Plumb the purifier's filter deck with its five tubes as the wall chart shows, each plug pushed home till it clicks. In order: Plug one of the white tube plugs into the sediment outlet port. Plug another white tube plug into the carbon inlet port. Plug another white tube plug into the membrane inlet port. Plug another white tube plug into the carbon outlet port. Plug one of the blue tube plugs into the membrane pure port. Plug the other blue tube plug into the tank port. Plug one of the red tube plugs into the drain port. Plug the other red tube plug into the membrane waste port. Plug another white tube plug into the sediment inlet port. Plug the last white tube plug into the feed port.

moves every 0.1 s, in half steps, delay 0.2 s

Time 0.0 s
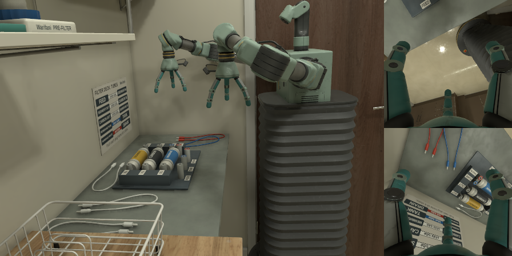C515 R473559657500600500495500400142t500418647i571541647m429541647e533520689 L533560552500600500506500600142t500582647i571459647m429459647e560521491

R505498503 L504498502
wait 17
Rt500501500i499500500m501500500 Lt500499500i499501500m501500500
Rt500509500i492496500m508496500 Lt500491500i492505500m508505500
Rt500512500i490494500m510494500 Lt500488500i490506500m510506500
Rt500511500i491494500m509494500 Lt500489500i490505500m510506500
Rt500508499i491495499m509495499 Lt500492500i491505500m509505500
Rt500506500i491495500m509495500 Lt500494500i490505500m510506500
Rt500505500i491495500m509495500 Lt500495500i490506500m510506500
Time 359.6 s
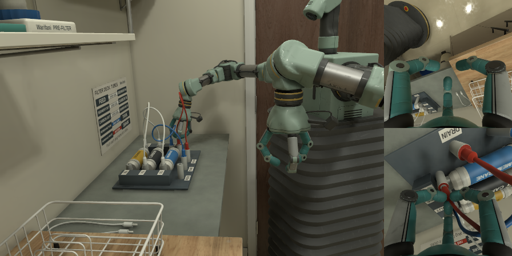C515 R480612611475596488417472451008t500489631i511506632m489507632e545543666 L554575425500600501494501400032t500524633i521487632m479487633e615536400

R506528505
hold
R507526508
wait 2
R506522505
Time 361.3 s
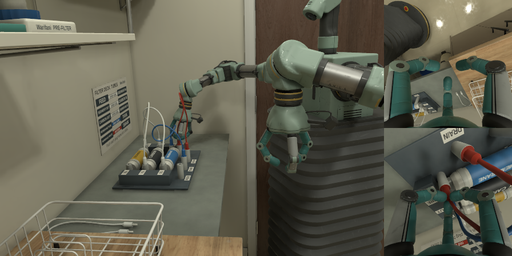C515 R480614612475596488417472451008t500489632i511506632m489507633e545543667 L554575425500600501494501400032t500524633i521487632m479487633e615536400

R504498505t500489500i509505499m492504499
R508498506498500504500t500487501i511507500m489506500
R512494506495500509500i511507502m489506502
R521490511492500516500i505503501m495503501
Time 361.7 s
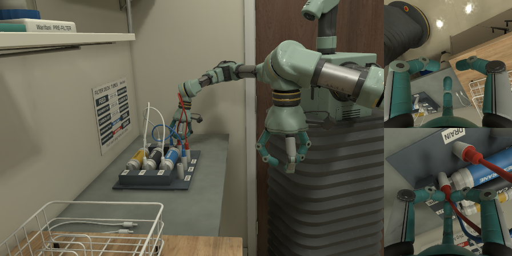C515 R480614612477597488417474451017t500482632i514508631m487508631e545543667 L553575425501600501494501400032t500524633i521487632m479487633e615536399

R530486515486500522500t500499500i502501501
R540478523484500528500
R549466527483500529500
R554450530483500529500i499500500
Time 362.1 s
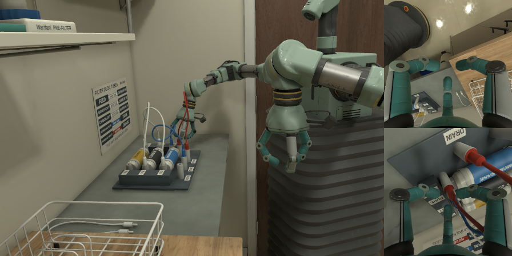C515 R483613614469594484419465452033t500475633i522512633m479512633e551544670 L553575425500600501494501400032t500524633i521487632m479487633e616536399

R555436528485500526500
R546424524488500519500
R536422518494500512500
R521440511496500507500
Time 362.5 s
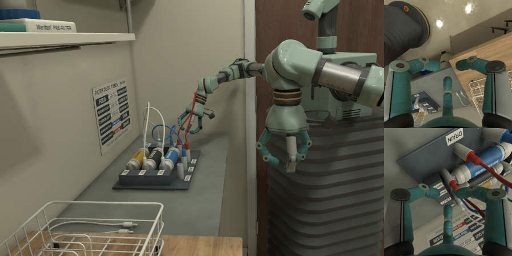C515 R490605618455586476426449456033t500476633i521513633m479512633e566542679 L553575426500600501494501400032t500524633i521487632m479487633e615536399

hold
hold
hold
hold
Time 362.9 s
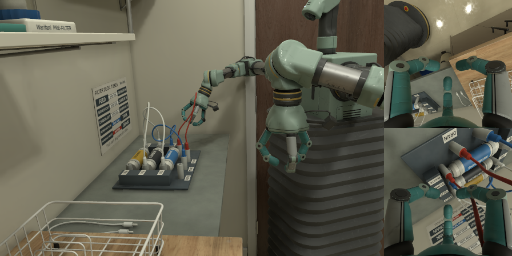C515 R494597620451584474428445457033t500476633i521513633m479512632e575541682 L553575425501600501494501400032t500524633i521487632m479487633e615536400

hold
R524488506502500496500
R546480512504500493500
R567470514509500482500
R577468512515500471500
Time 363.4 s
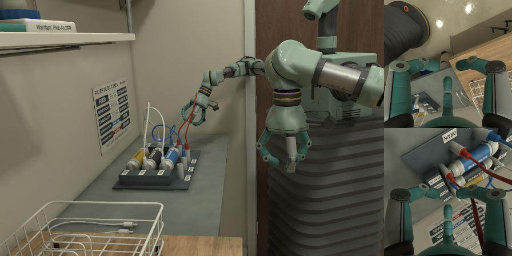C515 R494596620452584474428445457033t500476633i521513633m479512632e575541682 L553575426501600501494501400032t500524633i521487632m479487633e615536399

R579468504518500464500
R573472497523498460500
R566476489524498458500
R561478482525498456500
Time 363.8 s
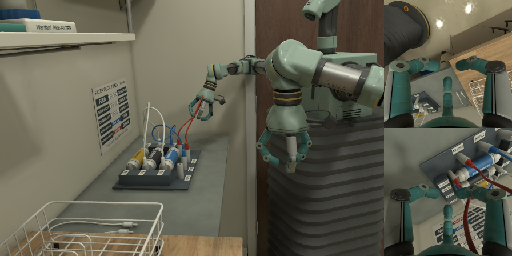C515 R507592622464591480421459454033t500476633i521513633m479512632e577540683 L553575426500600501494501400032t500524633i521487632m479487633e615536400

R559478476525500456500
R559480472525500456500
R560480466524500458500
R561480459524500458500e410484452
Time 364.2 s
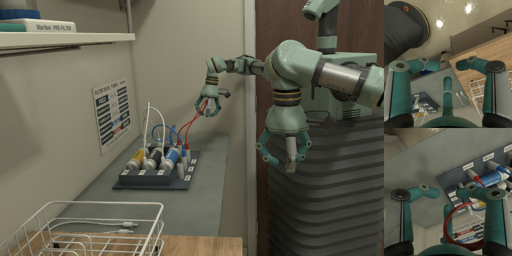C515 R515589620483598490415481450033t500476633i521513633m479512632e570539680 L553575425501600501494501400032t500524633i521487632m479487633e615536400

R566480450523498460500
R568482445522498462500
R568484441519500467500
R564486441515500476500
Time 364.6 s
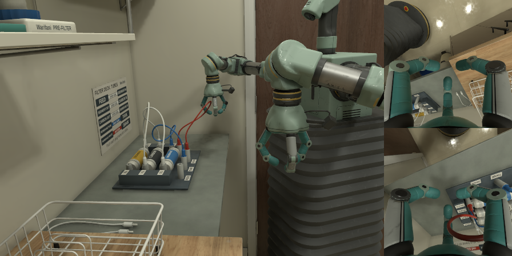C515 R525587615506600502414506450033t500476633i521513633m479512632e556538674 L553575425500600501494501400032t500524633i521487632m479487633e615536399

R554488447508500484500
R545490456505500491500
R531492471
hold
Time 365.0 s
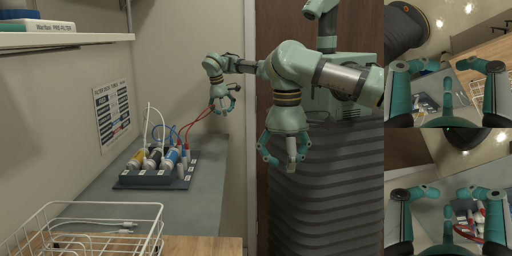C515 R536584604521597511416524451033t500476633i521513633m479512632e543533665 L553575425501600501494501400032t500524633i521487632m479487633e615536399

hold
hold
hold
hold
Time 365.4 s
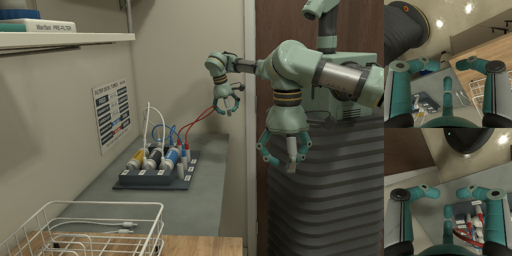C515 R539584602522597512417525451033t500476633i521513633m479512632e542533663 L553575425500600501494501400032t500524633i521487632m479487633e616536399

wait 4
R502504501e498506499 L502502501e496506500
R502516501e498518499 L502514501e496518500
R502536501e498536499 L502534501e496536500
R502554501e498552499 L502552501e496552500
R502568501e496564498 L502566501e497564501
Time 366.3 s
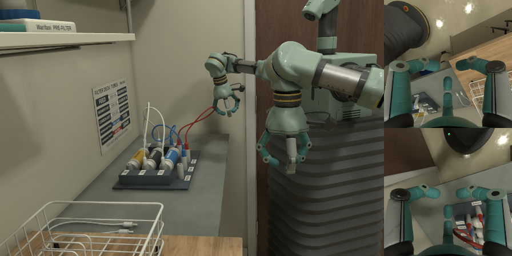C515 R539585602522597512417525451033t500476633i521513633m479512632e542533663 L553576425500600501494501400032t500524633i521487632m479487633e615537399

R502562501e496562498 L504564502e497562501
R502552501e498554499 L502552501e497554501
R502548501e498554499 L502550501e496552500
R504546502e498552499 L502546501e496550503
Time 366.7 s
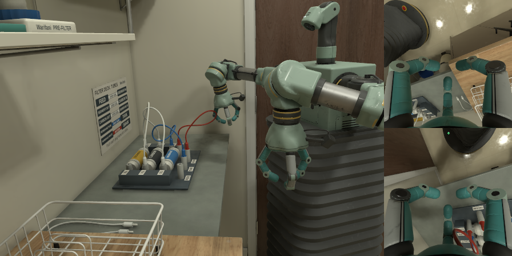C515 R539595602522597512417525451033t500476633i521513633m479512632e541542663 L553586425501600501494501400032t500524633i521487632m479487633e616546399

R504536502e499546497 L504536502e493546501
R502520501
hold
hold
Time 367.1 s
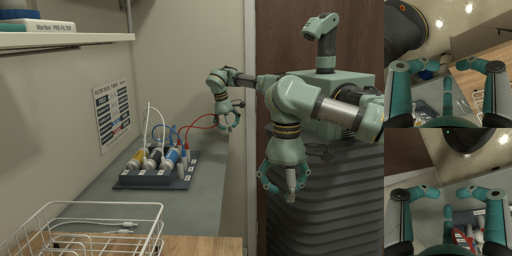C515 R539602602522597512417525451033t500476633i521513633m479512632e542550663 L553593425501600501494501400032t500524633i521487632m479487633e616553399

hold
hold
B500501498
B501502493
B502505485
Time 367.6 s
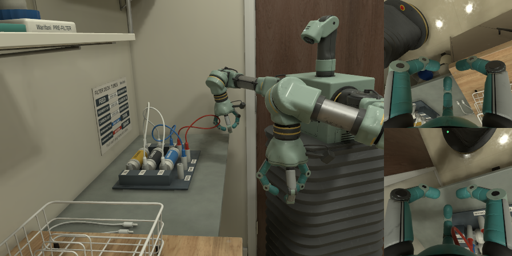C515 R539603602522597512417525451033t500476633i521513633m479512632e542551663 L553594425500600501494501400032t500524633i521487632m479487633e615555399

B503509475
B504512466
B505515458
B506517450
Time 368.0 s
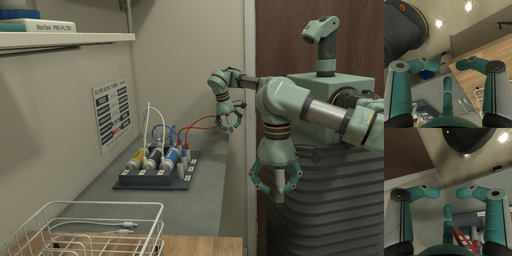C515 R542603604523597510414525455033t500476633i521513633m479512632e546551664 L547594427500600501489501401032t500524633i521487632m479487633e609555398

B507520442
B508522436
B509524430
B510526425
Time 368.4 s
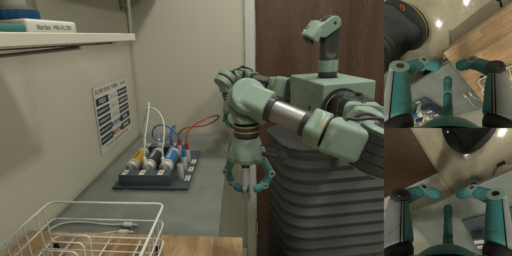C515 R553603608524597506408525471033t500476633i521513633m479512632e569552667 L526594433501600501472501404032t500524633i521487632m479487633e581555394

B511527421
B511528418
B512529416
B512529415
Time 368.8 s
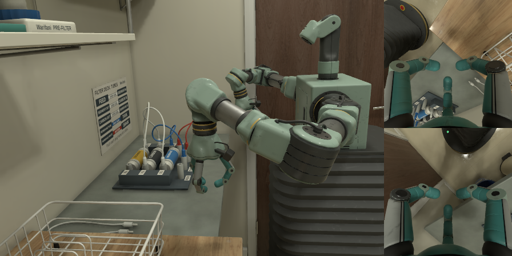C515 R565603611525597501404525490033t500476633i521513633m479512632e589552666 L505594444501600501454501411032t500524633i521487632m479487633e555555394

B512529415
B511529415
B511528417
B511527420
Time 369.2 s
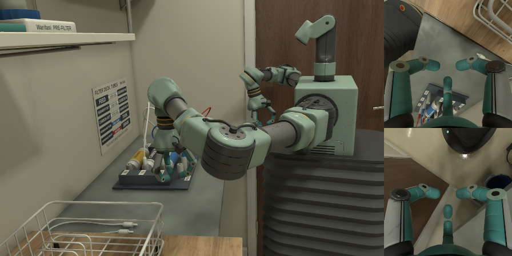C515 R581603611525597495404525514033t500476633i521513633m479512632e618552658 L482594464501600500433501426032t500524633i521487632m479487633e518555403

B510526424
B509525429
B509523434
B508520440
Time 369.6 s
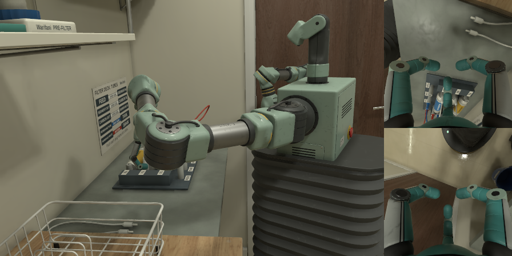C515 R595603607523597490410525535033t500476633i521513633m479512632e643552645 L465594487501600500418501443032t500524633i521487632m479487633e487555420

B507518447
B505515456
B504513464
B503510472
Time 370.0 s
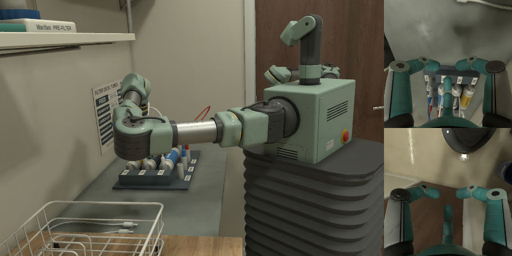C515 R605603603521597486417525550033t500476633i521513633m479512632e659552631 L457594506501600500410501457032t500524633i521487632m479487633e466555437

B503507481
B501503490
hold
hold
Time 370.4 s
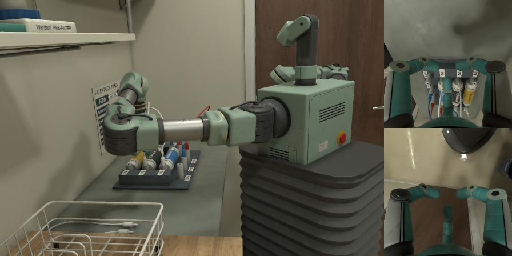C515 R609603600520597485421525556033t500476633i521513633m479512632e666552623 L454594515501600500407501464032t500524633i521487632m479487633e456555447

hold
hold
hold
L501498498500498500500
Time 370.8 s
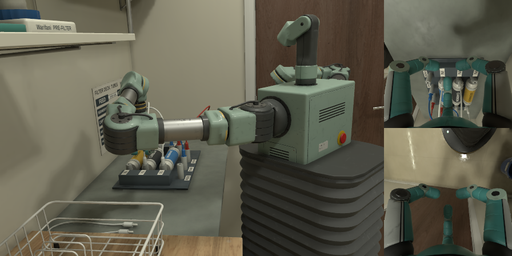C515 R609603600520597485421525556033t500476633i521513633m479512632e667552623 L454594515501600500407501464032t500524633i521487632m479487633e456555447

L500496496499490497500
L500494491497482496500
L499492488496470494500
L497494485496462491500
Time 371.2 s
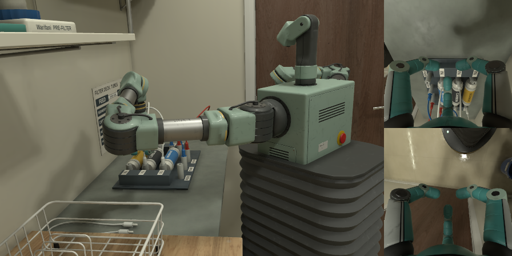C515 R609603600520597484421525556033t500476633i521513633m479512632e666552623 L454594515501600500407501462032t500524633i521487632m479487633e456555447

L496496482494454490500
L495500479492452489500
L496502478491452491500
L494504477491452491500
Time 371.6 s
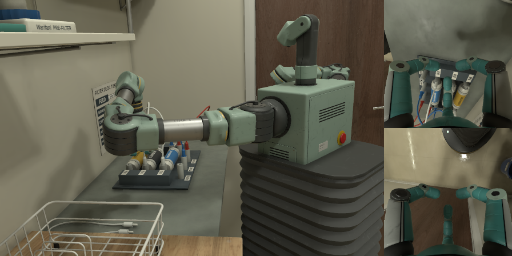C515 R609603600520597485421525556033t500476633i521513633m479512632e666552623 L453593512507600497419504441032t500524633i521487632m479487633e456556447

L495506475491452491500
L493508474489450490500
L491510473489450490500
L492510471487452491500
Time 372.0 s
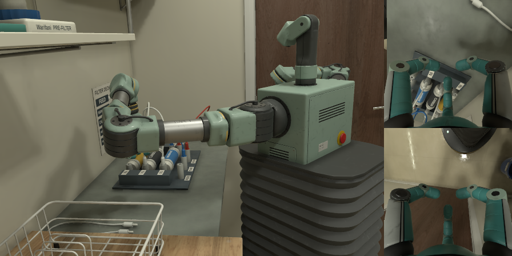C515 R609603600520597484421525556033t500476633i521513633m479512632e667552623 L453594509512599495435505424032t500524633i521487632m479487633e457556445

L492512471486452493500
L492512471486452493500
L493514470486452493500
L491514469486452493500
